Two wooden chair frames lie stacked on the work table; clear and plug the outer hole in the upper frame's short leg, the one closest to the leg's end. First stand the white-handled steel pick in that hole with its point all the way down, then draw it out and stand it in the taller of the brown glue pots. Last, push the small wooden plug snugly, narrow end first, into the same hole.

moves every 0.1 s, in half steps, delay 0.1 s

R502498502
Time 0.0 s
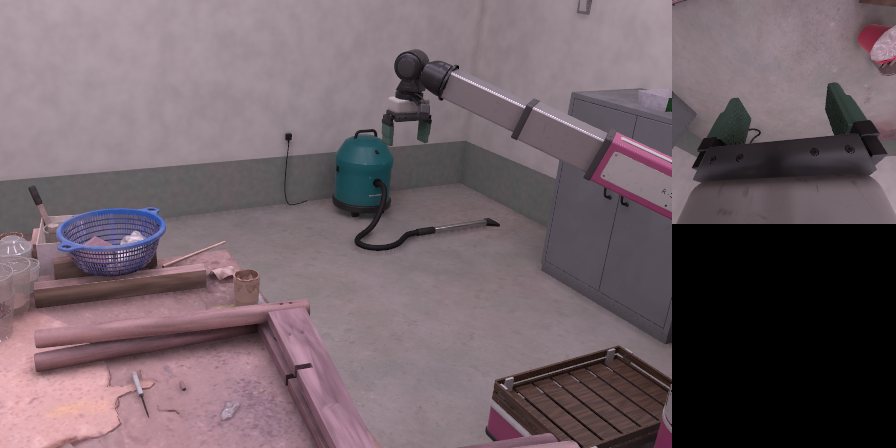C522 R547609665500600500411500455094e570568656

R495500491500498500500
R482504474500494500500
R462508451500486498500
R447512429498478498500
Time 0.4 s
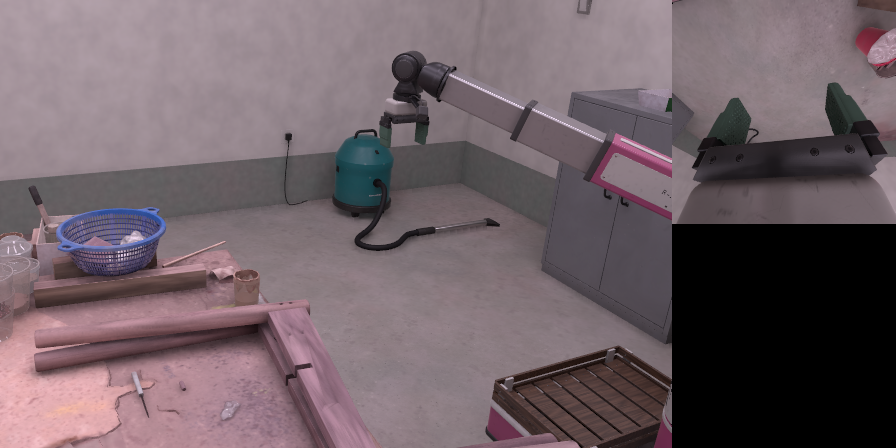C522 R544610660500600500413500451094e566569651

R437516412498470498500
R432518407498460500495
R430520405500452500500
R430520405500446500497
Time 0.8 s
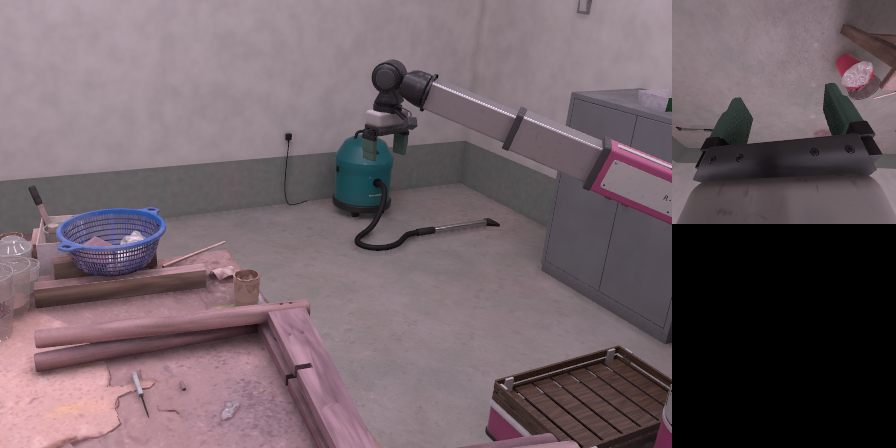C522 R530615641501600500429501429089e553572634

R430518405498440500500
R430518407498438502500
R428518406498436502500
R428520406498436502495
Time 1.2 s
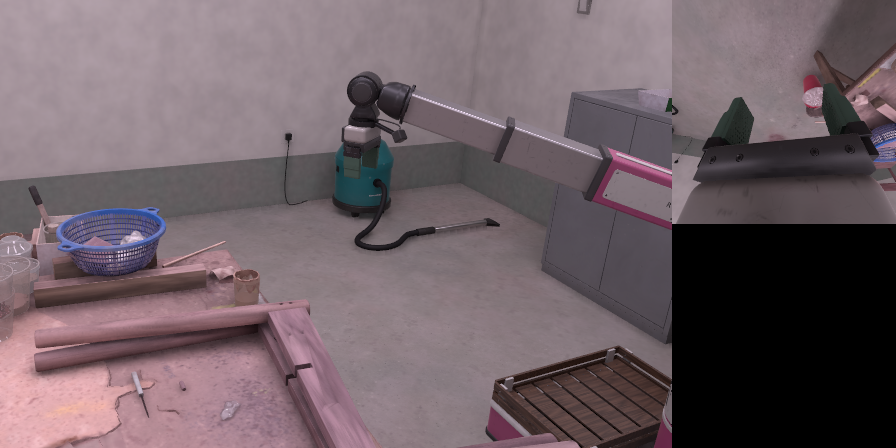C522 R515619621501600500466500406086e539576617

R428518406498438502500
R430518405498438502497
R430518405500438500500
R430520405500438500500
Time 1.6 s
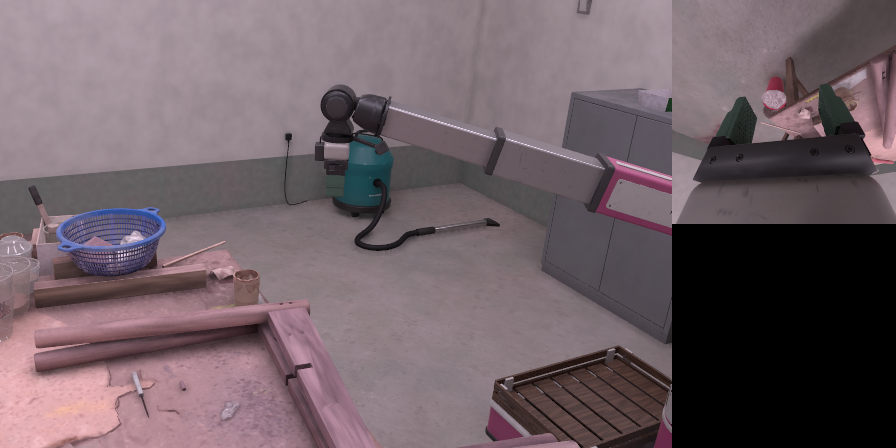C522 R500624601500600500510500401078e525580599

R430518405500440502500
R430518405498440502495
R430518405498440502500
R428518406500440502497
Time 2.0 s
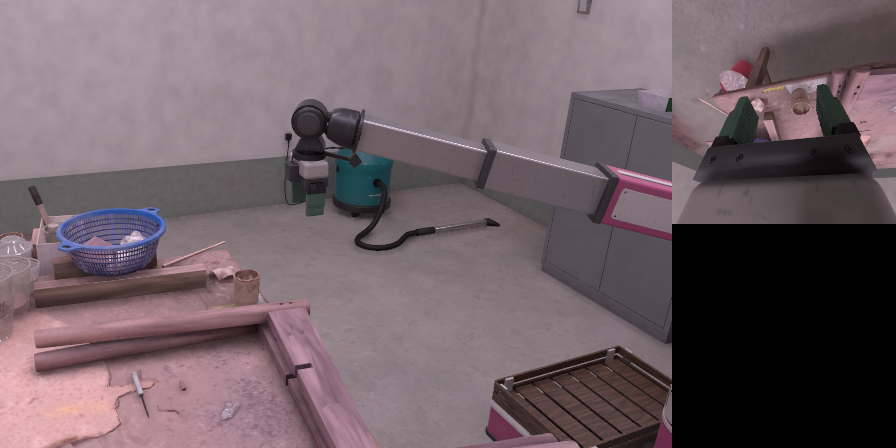C522 R485628580499600500551500414073e511584581

R428518406500440502500
R429518403500440502500
R430518405500440502500
R430518405500440502495
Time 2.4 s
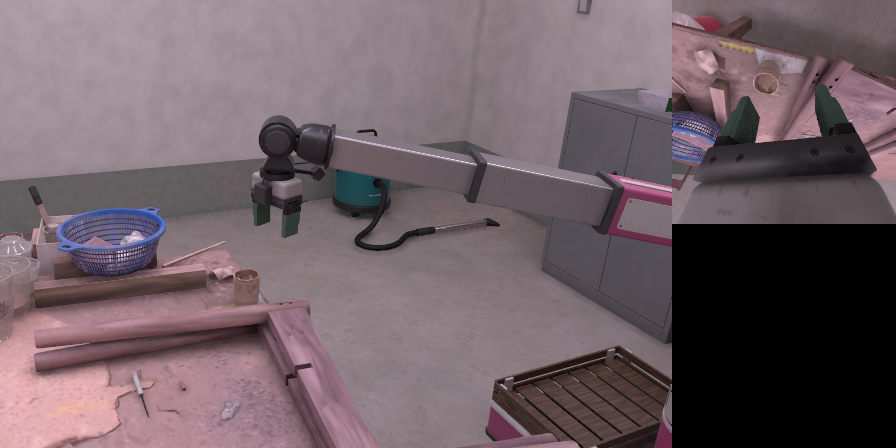C522 R470633560498600501583502444070e497587563

R428518406500442502500
R428518406500442502497
R430518405500442502500
R430520405500442502497
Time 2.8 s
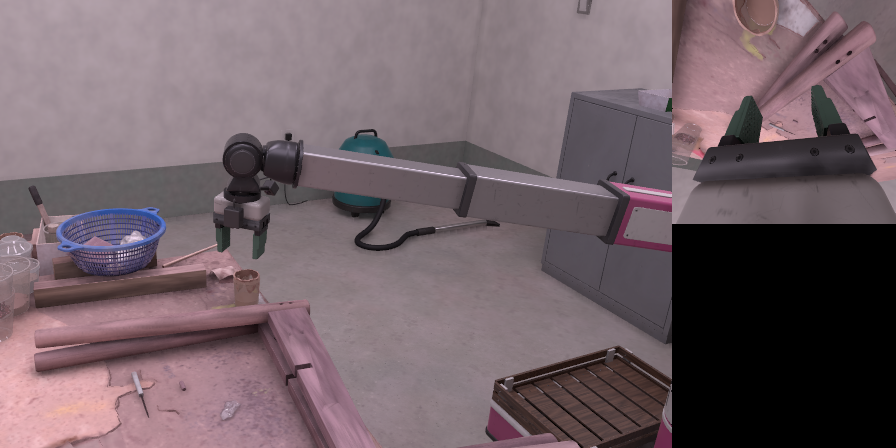C522 R455637540497600500598503483062e482591544

R430524405500444502500
R430530407500444500500
R432538411500448500500
R435544413500454500497
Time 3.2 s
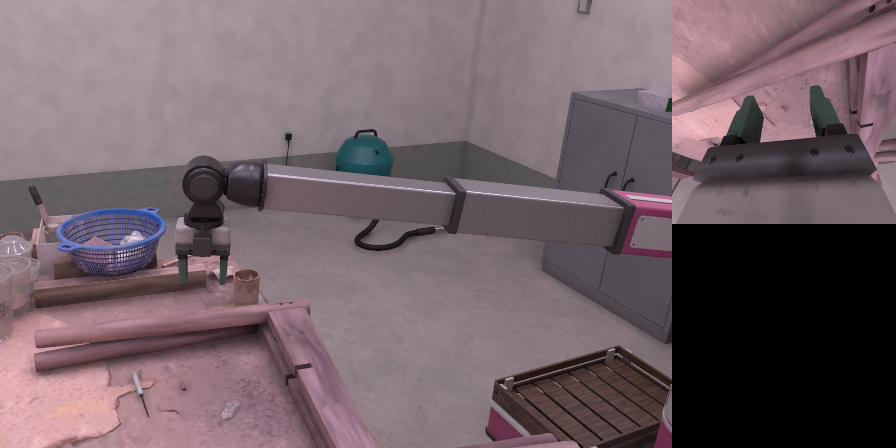C522 R441644520497600500598503522059e468598526

R437550414502464498500
R437556418501472496500
R442560424499480496500
R450558433500488498500
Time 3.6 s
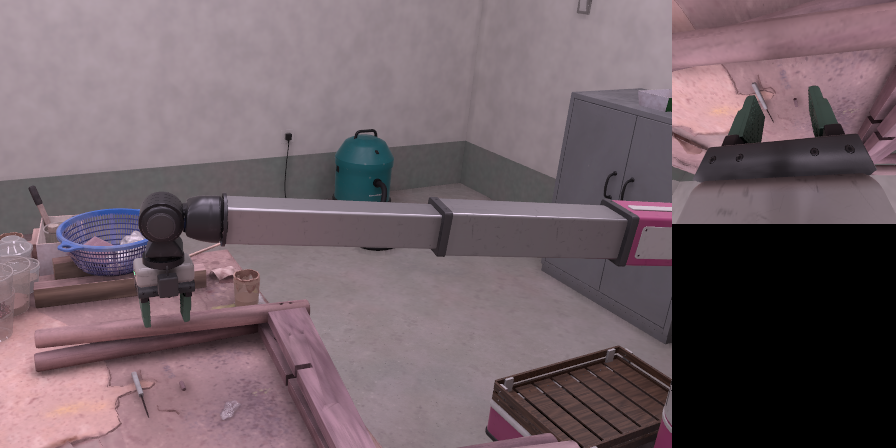C522 R428656503499600500590501543056e454608510

R462550447
R474536461500498500500
R485518478
R493506493
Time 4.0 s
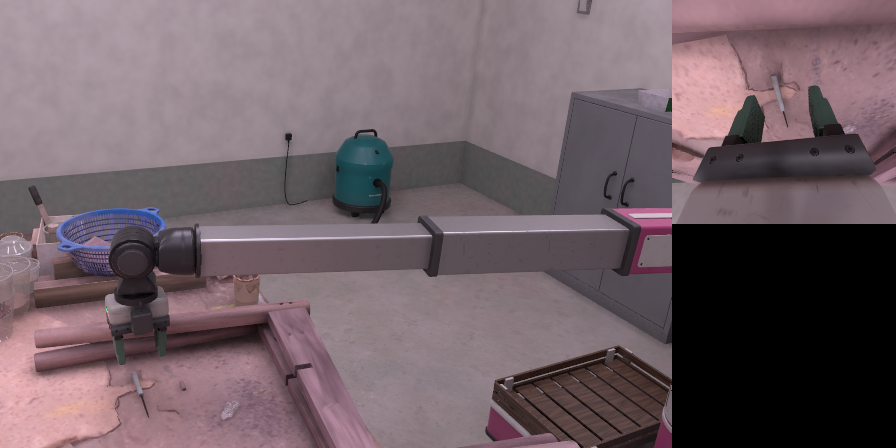C522 R422665494500600500589500545056e447616501

hold
hold
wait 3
R503492504
hold
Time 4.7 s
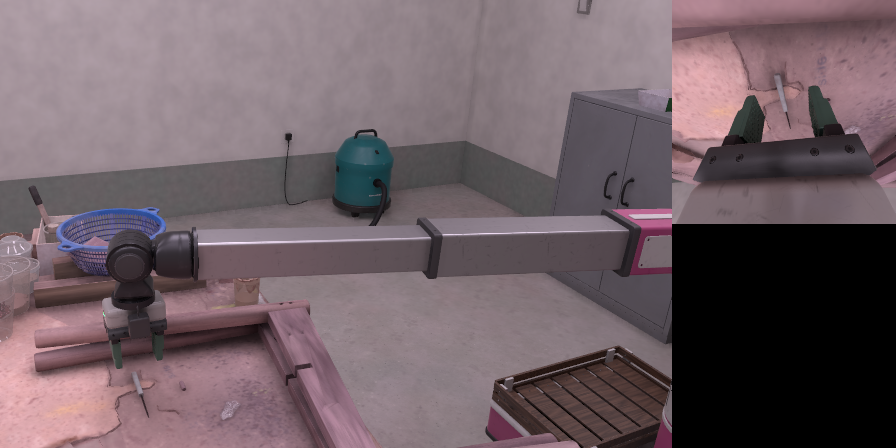C522 R422665494500600500589500545056e447616501

hold
R500496502
hold
R500496502500500500495
R498508500
R493522497500500498479
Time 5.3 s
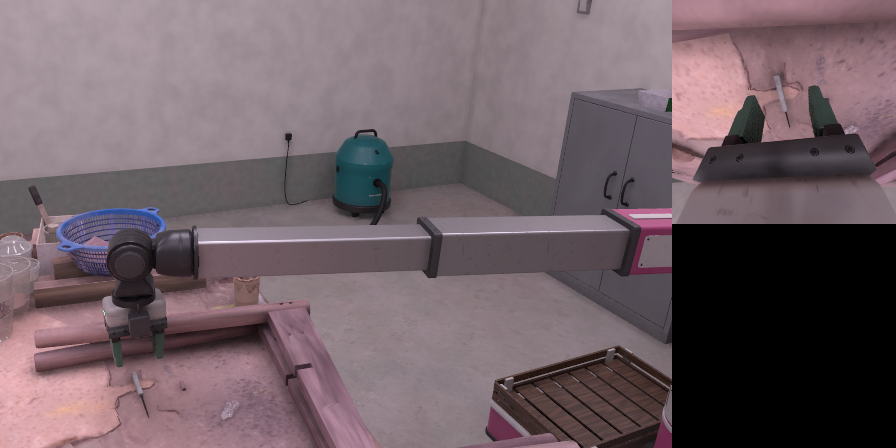C522 R422666494500600500589500545056e447617502

R492536497
R493542497500500500474
R498536498
R500524500
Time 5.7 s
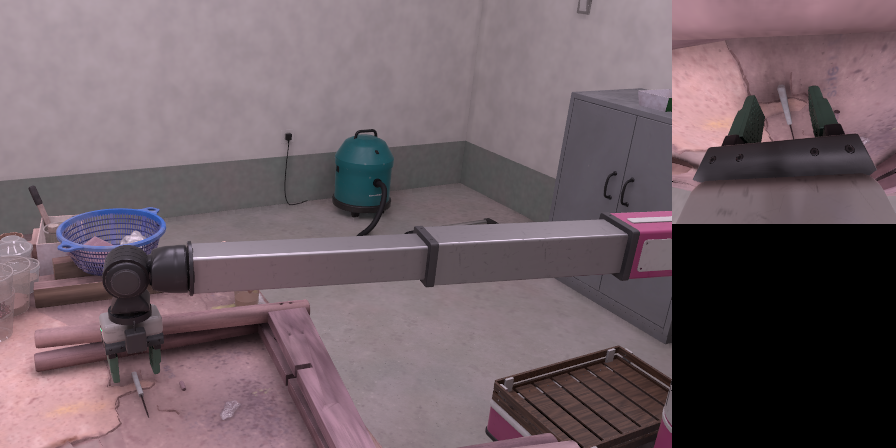C522 R420674493500600500589499545032e445625501

R500512502
hold
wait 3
R502496502500500500470
hold
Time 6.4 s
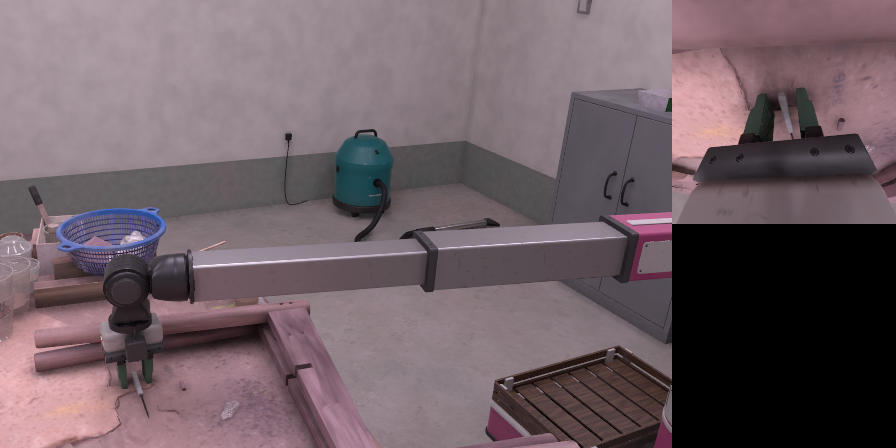C522 R420676493500600500589500545030e445627501

hold
hold
R500490502
R502476502
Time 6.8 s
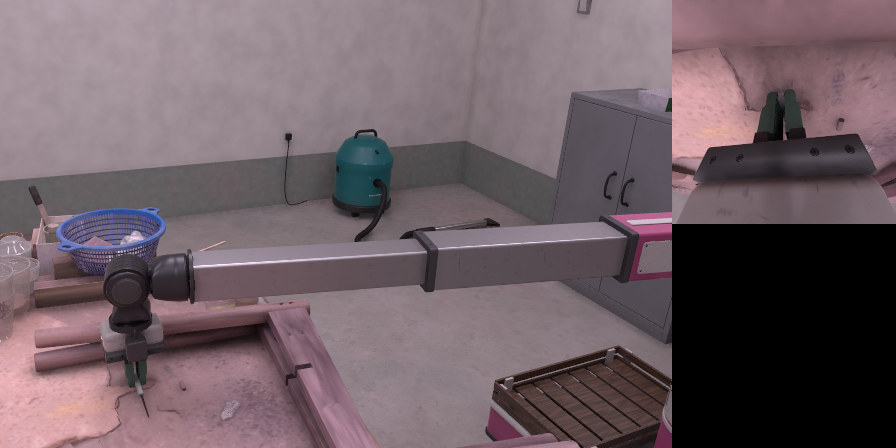C522 R420676493500600500589499545007e445626501

R505456503
R505434505499500504500
R505412507502500514500
R503392510511500533500
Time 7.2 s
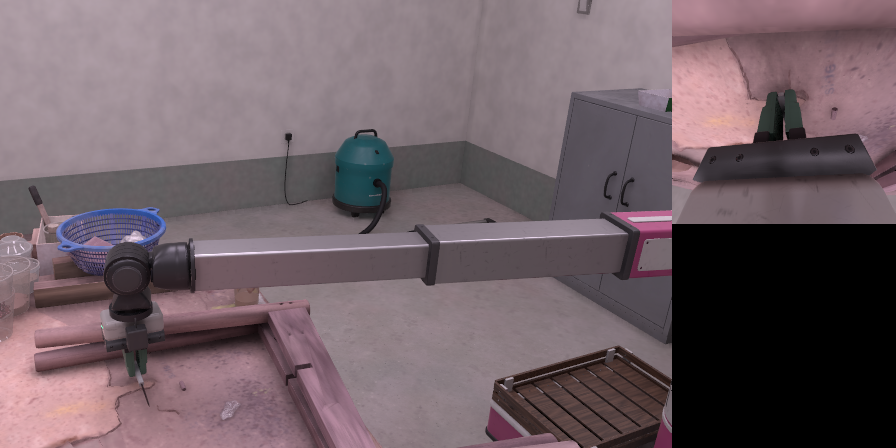C522 R421667494498600500589501545007e447615501

R504386514518500552500
R507390519524498565500
R513400522527496571500
R522406527529490571500
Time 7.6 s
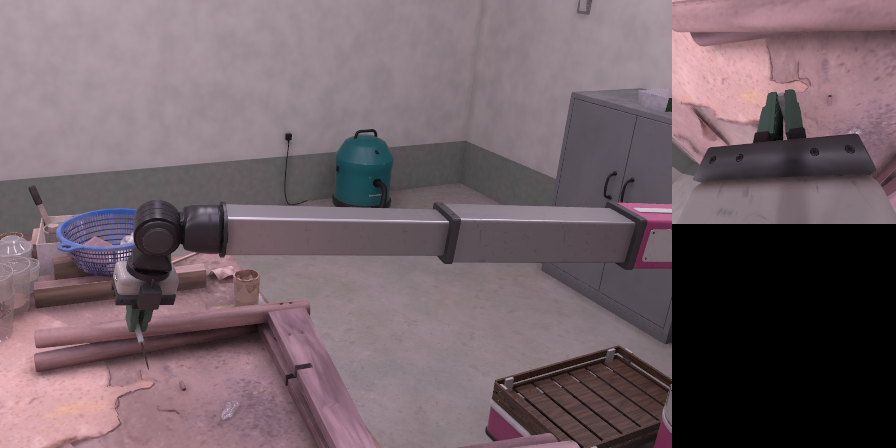C522 R422645497462592513583528548007e468601498

R534412536529486571500
R547422544531482570500
R560434548532478568500
R570448552534472564500
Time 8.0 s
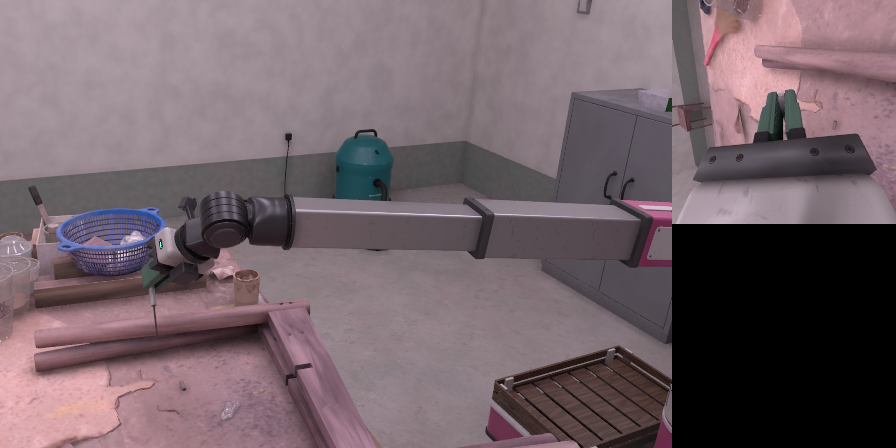C522 R429628504422558522557552563007e495602503

R579462557535466560500
R586474560538460555500
R589484558541458549500
R586490552540456539500
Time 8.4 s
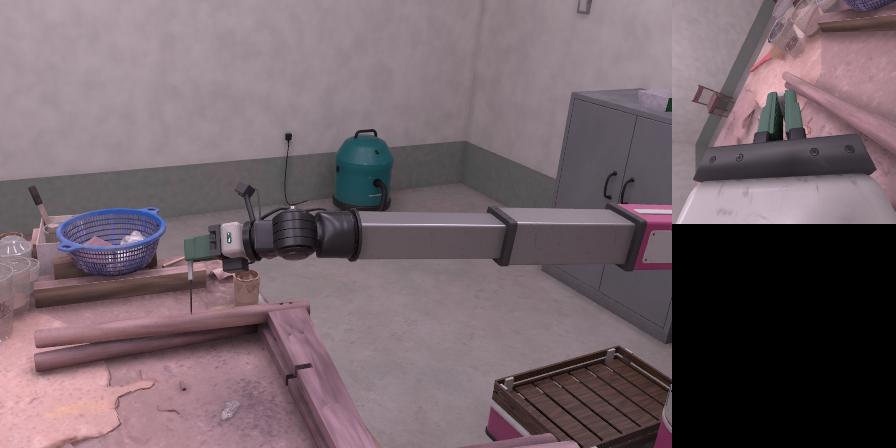C522 R445621515402517509516548586007e521615521

R582492551539456531500
R582492549540456526500
R586496548541454520500
R590498551538458513500
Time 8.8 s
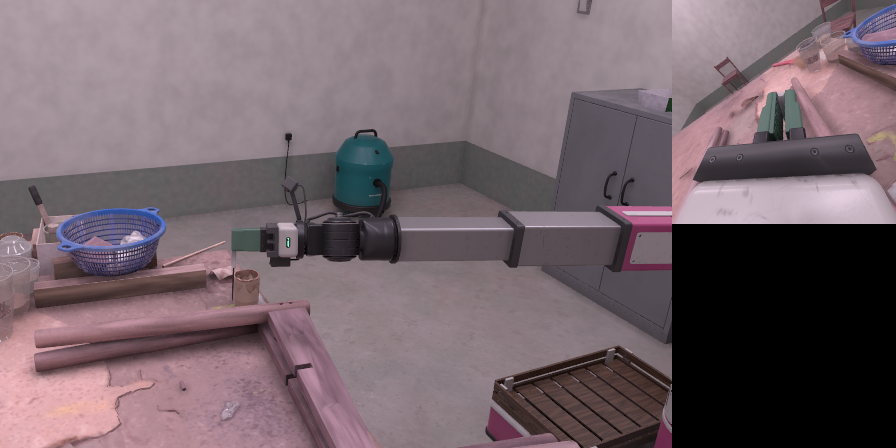C522 R462620526402497479479521595007e537622544

R591502555533466505500
R580506551522478501500
R567516545512490498500
R543524530
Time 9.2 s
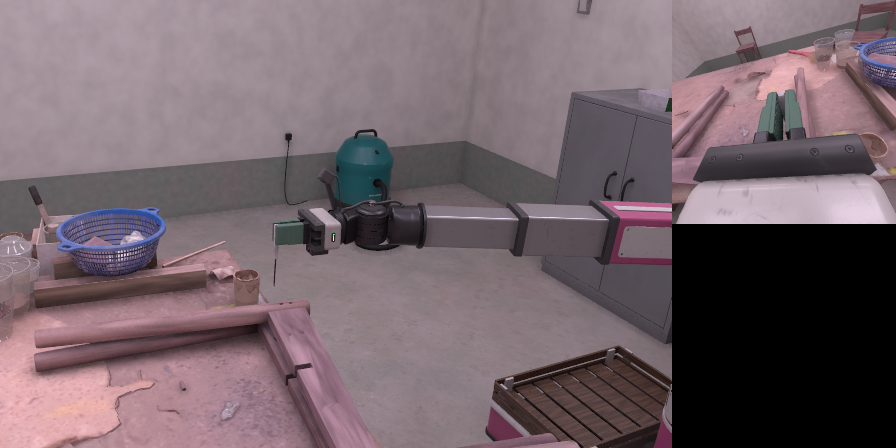C522 R480622536409500459459501591007e551622561

R523528517
R507518507
hold
hold
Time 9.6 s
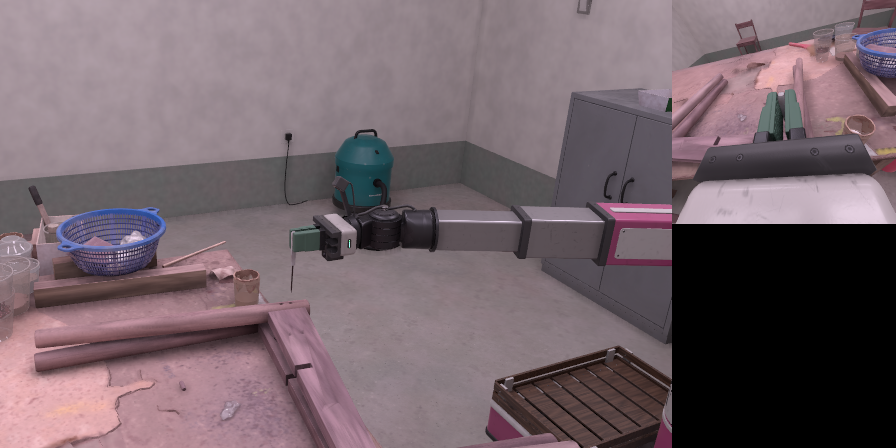C522 R484627539409500458458500591007e554626562

hold
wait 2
R502498500
hold
hold
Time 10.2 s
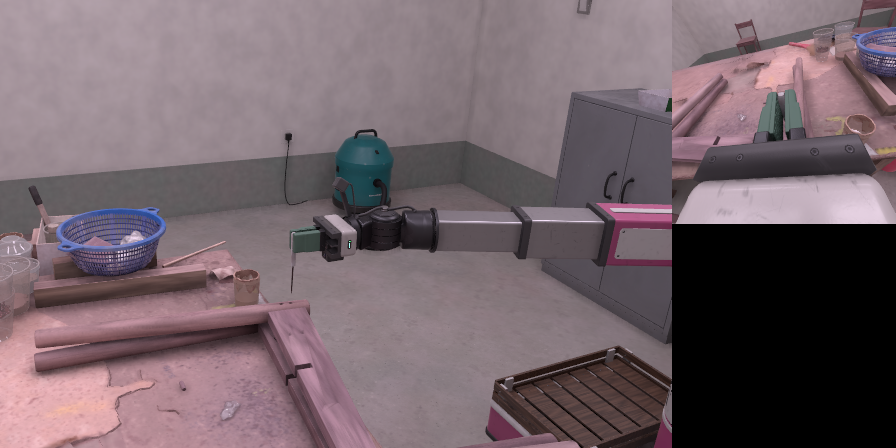C522 R484627539409501458458500591007e554626562

hold
R500510500
R498524500
R498526500
R500520500
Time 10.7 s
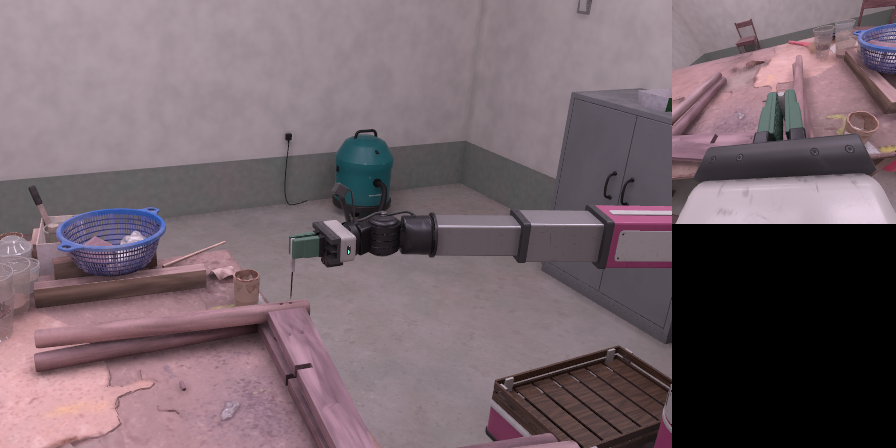C522 R484631539409500458458500591007e554630562

R502514500
R502514502
R502512502
R500512502
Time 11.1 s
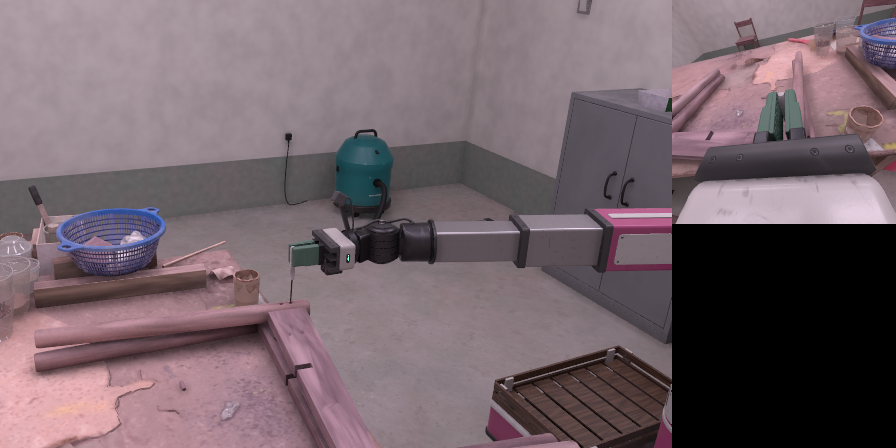C522 R484635539409500458458501591007e554633562

hold
R500500502
hold
hold
R493496497505500491500
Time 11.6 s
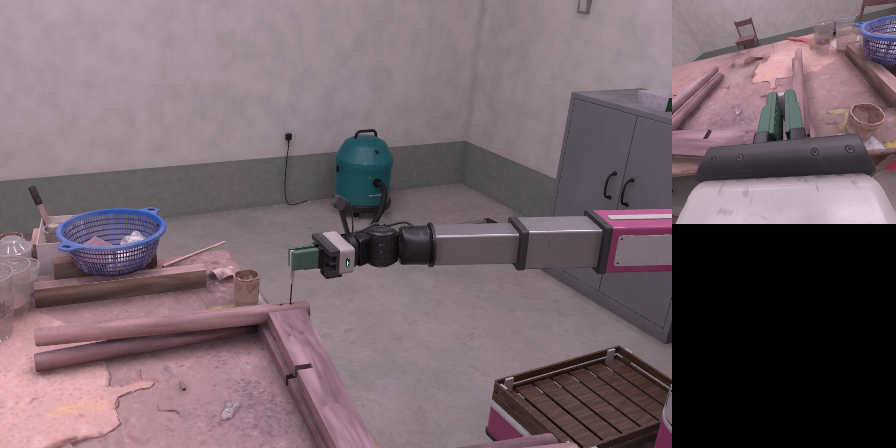C522 R484636539409500458458500591007e554634562

R485494494510500482500
R478496491513500476500
R476500491512498472500
R474502490513500468500
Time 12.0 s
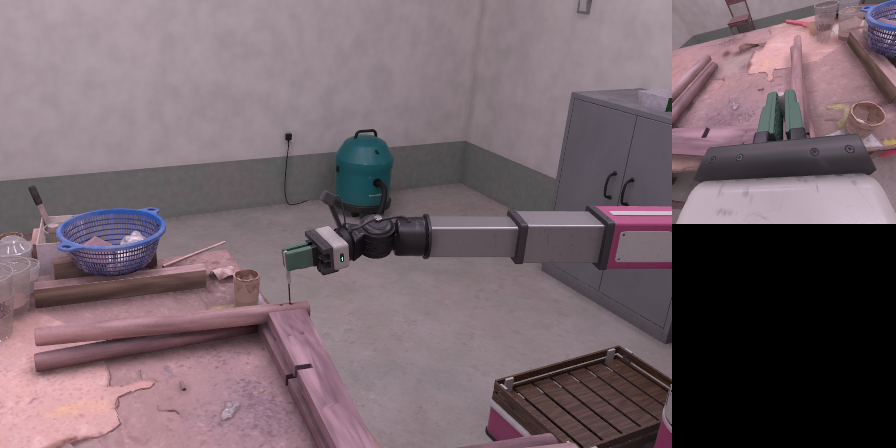C522 R480636537411518459458500591007e549627560

R472506490515500465500
R476508491514500470500
R481506495511500476500
R490502497506502487500
